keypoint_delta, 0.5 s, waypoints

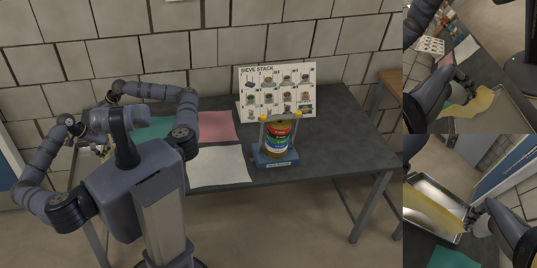R -498 1128 1266, -2 100 -1, -99 -2 -13, 0, tips 16 37 124, 23 52 125, 6 49 124, -10 43 56, -22 41 51. L -461 1129 1070, 2 100 0, -99 2 -13, 0, tips 16 -33 124, 23 -45 124, 5 -43 124, -10 -42 56, -22 -42 51. Base. Camera 1324, -2 69 72, 100 3 0

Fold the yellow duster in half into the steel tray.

R490537499t502520492i497489495m499492495r500500500l500500500 L490537498501500500501500500t501477491i497508496m500507495r500500500l501501501 B500500500
